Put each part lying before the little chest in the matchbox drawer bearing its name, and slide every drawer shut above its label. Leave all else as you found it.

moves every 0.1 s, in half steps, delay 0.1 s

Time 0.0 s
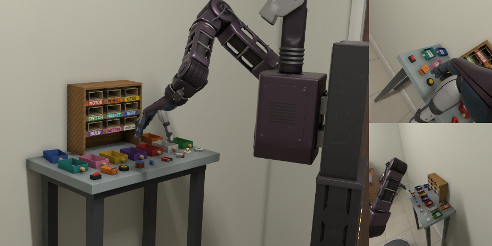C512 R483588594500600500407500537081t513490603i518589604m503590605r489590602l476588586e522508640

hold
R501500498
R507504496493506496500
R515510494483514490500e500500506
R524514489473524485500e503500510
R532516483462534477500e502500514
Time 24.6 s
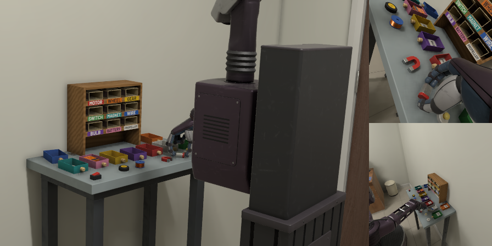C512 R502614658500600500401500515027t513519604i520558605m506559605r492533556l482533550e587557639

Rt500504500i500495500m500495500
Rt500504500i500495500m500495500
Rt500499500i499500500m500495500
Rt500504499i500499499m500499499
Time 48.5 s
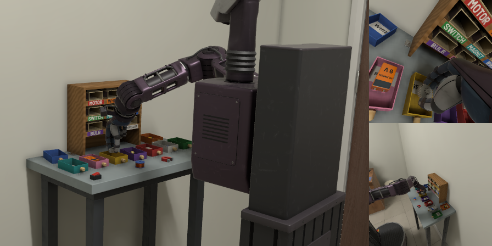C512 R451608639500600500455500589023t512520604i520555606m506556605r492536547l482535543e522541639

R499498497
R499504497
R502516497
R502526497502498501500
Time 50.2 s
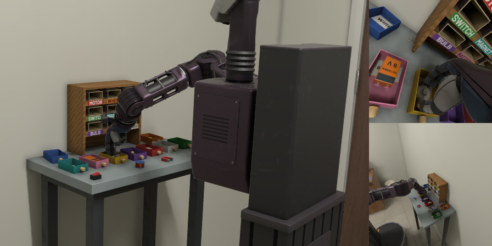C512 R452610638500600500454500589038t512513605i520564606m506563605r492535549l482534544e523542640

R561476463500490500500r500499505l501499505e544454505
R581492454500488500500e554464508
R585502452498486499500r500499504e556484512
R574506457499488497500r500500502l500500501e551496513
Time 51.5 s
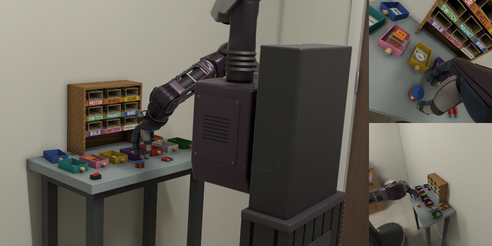C512 R473609626500600499444501583038t512514605i519565605m506564605r492534555l482533550e536537643

R496530495
R499518497502500501500
hold
hold
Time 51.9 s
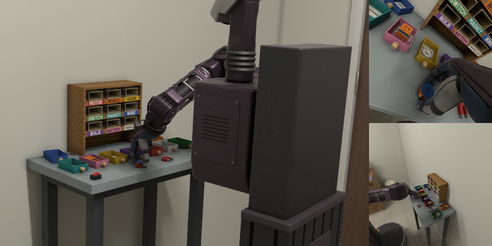C512 R472614625500600500444500583038t512514605i519565605m506564605r492534555l482533550e534540643

hold
R500500500t500505500i500496500m500495500
hold
Rt500505500i500496500m500495500
R499500497t500504500i500496500m500494500
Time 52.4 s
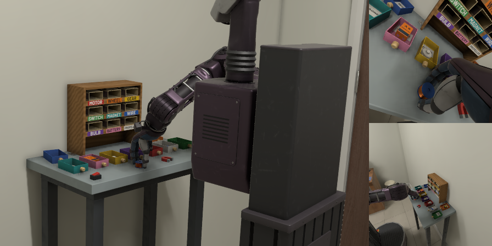C512 R472615626500600500444500583029t513519605i519561605m506560605r492534555l482533550e534540643

Rt500504500i500496500m500494500
Rt500504500i500496500m500494500
Rt500500499i500496500m500500499
R499494497t500502499i501500500m500498499
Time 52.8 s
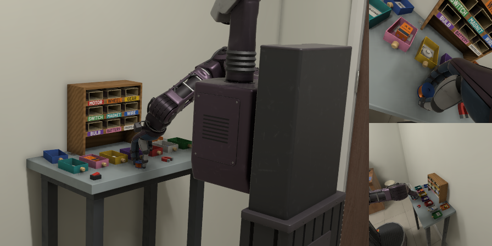C512 R472615626500600500444500583024t513520605i520557605m506556606r492534555l482533550e534540643

R499474497t501507499i500499500m499496499
R491454499t501512498i500497499m499493498r500500498l500500498e504466490
R458452502503506502500t501513498i499495499e468444472
R420464506506512502500t500512497m500492497r500500497l501500498e429454462
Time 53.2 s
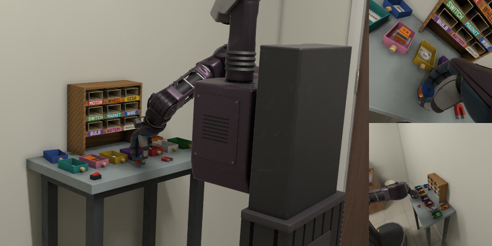C512 R471609626500600500444500583022t513522605i520557605m505555606r492534554l482533549e533534641

R390482509508518503500i499495499l501500498e405484459
R382494511508518503500t500513496i499494498r500500498e401508458
R381502512510520504500r500500498l500500498e397510446
R382502510510520506500r500500498l500500498e397508435
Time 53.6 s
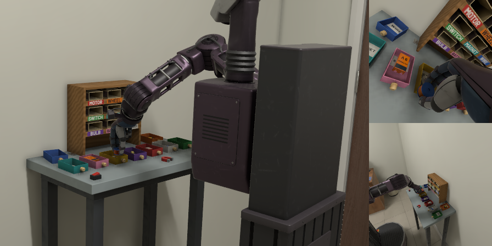C512 R447606629499600506456494590021t513522604i520556605m505555606r492534551l483533546e513533632

R379502511510518506500r500500498e403528436
R378500513510518506500
R381502517511518505500r500501498l500501498
R383500516510518506500
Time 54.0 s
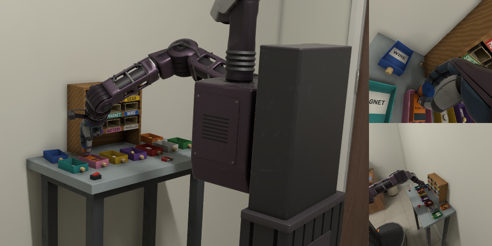C512 R426606632497599511467489594021t513522604i520556605m505555606r492534549l482533545e495541618

R402500513508516505500e432584421
R425500510507512504500e446582425
R461502506r499501499l500501499e466554450
Re486524477
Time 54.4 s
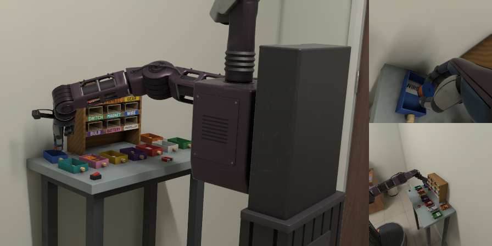C512 R408606634497599515476484596021t513522604i520556605m505555606r492535548l482534543e483555604

hold
R502500501
R500500500502502501500
hold
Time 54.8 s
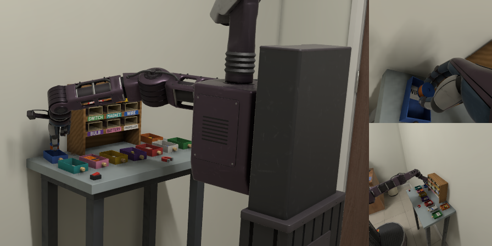C512 R408607635496599517476483596021t513522604i520556605m505555606r491535547l482535543e483555604

hold
hold
R504514498
R506528499e504524509
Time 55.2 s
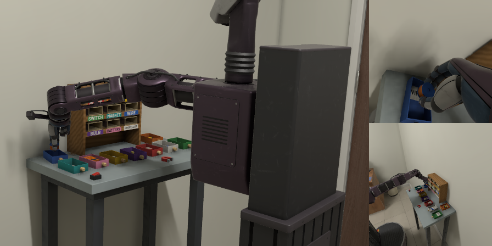C512 R407607635496598517477482596021t513522604i520556605m505555606r491535547l482535543e483556603

R504534498
R503530499
R499518497
R501506498
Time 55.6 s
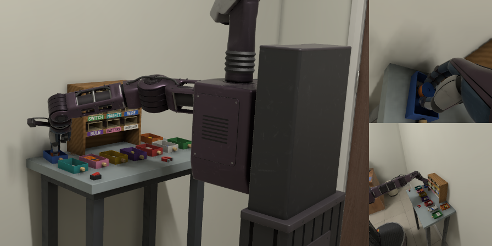C512 R408613635496598517477483596021t513522604i520556605m505555606r491535547l482535543e483561604

hold
hold
hold
Rt500507499i500497500m500496499
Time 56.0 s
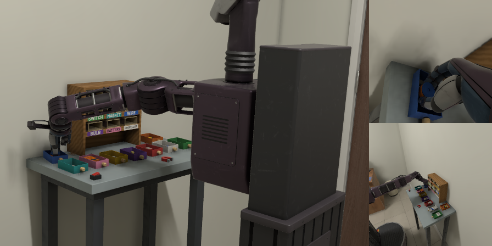C512 R408614635496598517477483596021t513522604i520556605m505555606r491535547l482535543e483561604

R501500498t500499500i500499500m500499500e499512502
Rt500498500i500502500m500502500e501514503
R502496497t500496500i500504500m500504500
R505474496t500494500i500508500m500509499r500500501l500499501
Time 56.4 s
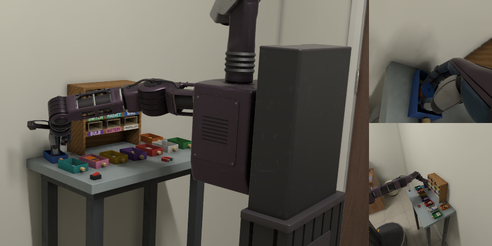C512 R408613635496598517477483596028t513518605i520560605m505558606r491535547l482535543e483562605

R513450494500502500500t500495500i500506500r500498503l501497502
R545452488497510501500t500498500i500502500m500504500r500499505l500498504
R583474484494520501500r500499503e542398550
R613492486493526500500r500500502l500500502e547388546
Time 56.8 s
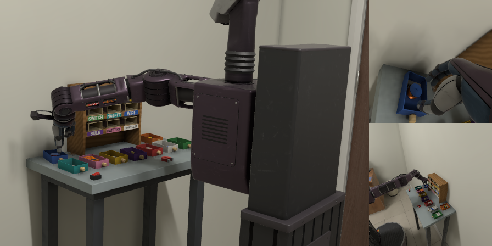C512 R416606633496599516483483597036t512515605i520563605m505564606r491534551l482533546e488550612

R621500492491530499500r500500502l500501503e548400533
R621502499491530499500e547418527
R618502508492530497500r500500502e549430524
R615502516492530497500r500500502e551442525
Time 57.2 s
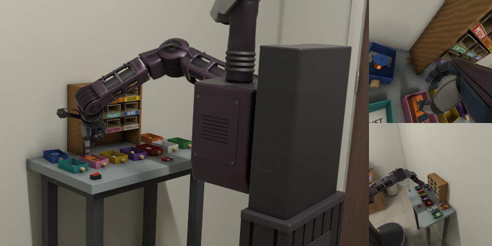C512 R439606633498599512502488599036t512515605i520563605m505564606r491534554l481534549e498533618

R614502522492530497500e556452528
R614502525491528499500e558452525
R615502528491528499500r500500501e561458527
R615502528493528500500
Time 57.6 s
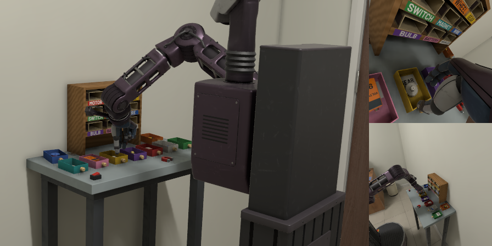C512 R464607638499600506523494597036t513515605i520563605m505564606r491534555l481534549e509523623

R613502527494530498500
R613502527494528498500
R610502525494528498500
R595502522494524498500e581508540
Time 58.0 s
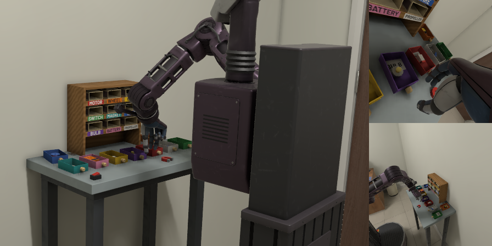C512 R484607643500600503539498592036t513515605i520563605m505564606r491534556l481534549e524520631

R573502516496518500500e572516536
R542502508497510501500e545512522
Re518506509
R501500498499502497500
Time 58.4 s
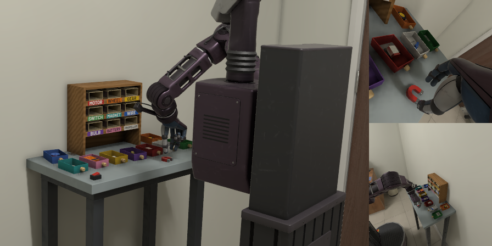C512 R494608645499600500546500589036t513515605i520563605m505564606r491534556l481534549e534522636

hold
hold
hold
R496514500
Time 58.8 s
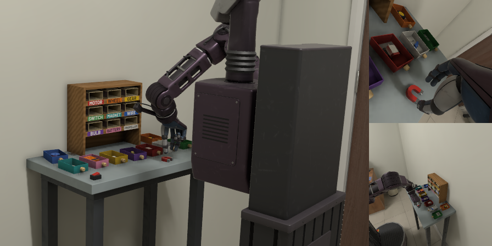C512 R494608645500600500547500588036t513515605i520563605m505564606r491534556l481534549e534523636

R492530502
R492536502
R494532501
R498518499
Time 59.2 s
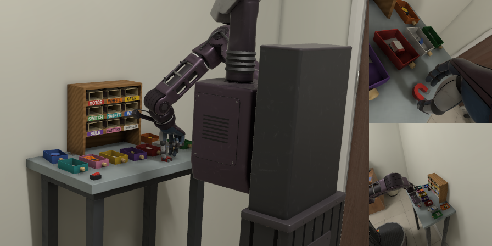C512 R492615646501600500547500588036t513515605i520563605m505564606r491534556l481534549e531527637

hold
hold
R501502498t500505500i500495500m500494500l501499501
hold
Rt500505500i500495500m500494500
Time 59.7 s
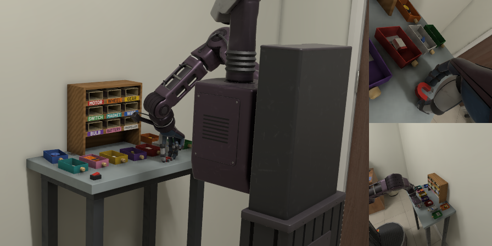C512 R492615646500600500547500588030t513518605i520559605m505560606r491534556l482533550e530527637

R499502497t500505500i500495500m500494500
Rt500505500i500495500m500494500
Rt500502500i500499500m500499500
Rt500507498i500498499m500498498r500500499l500500499
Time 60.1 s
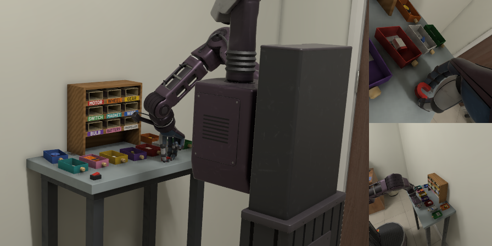C512 R492615646500600500547500588025t513518605i520556606m505556606r491534556l482533550e530527637

R499498497t501512497i499497499m500496498r500500497l500500498
R499480497t501513497i499496499
R495458497502498501500i499495499m500494499l501500498
R473448483504488500500m500494498r500500498l501501498e490460475
